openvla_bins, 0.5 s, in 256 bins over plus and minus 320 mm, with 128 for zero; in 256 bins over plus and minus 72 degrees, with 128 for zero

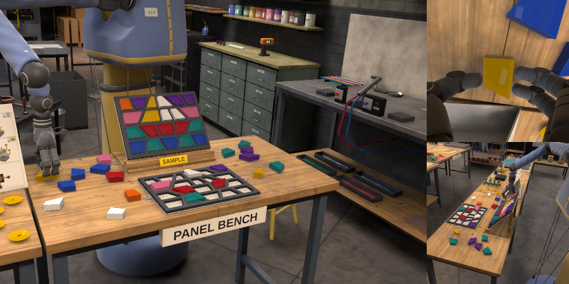R -608 110 1581, -5 95 32, 59 29 -76, 46, tips 0 -35 158, 15 34 160, -15 34 161. Base. Camera 693, 6 -94 -34

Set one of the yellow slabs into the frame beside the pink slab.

128 128 128 128 128 128 60 128 129 128 128 125 128 128 125 128 128 128 128
